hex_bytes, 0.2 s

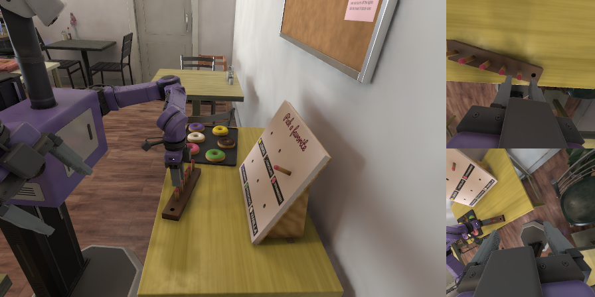R -239 286 321, 38 88 30, -24 40 -88, 94. L -123 536 710, 5 100 -1, -7 0 -100, 37. Camera 658, 3 50 87, 100 -5 0

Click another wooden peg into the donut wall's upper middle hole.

8008008008008008000007F17FE85E7F07CF8029A0
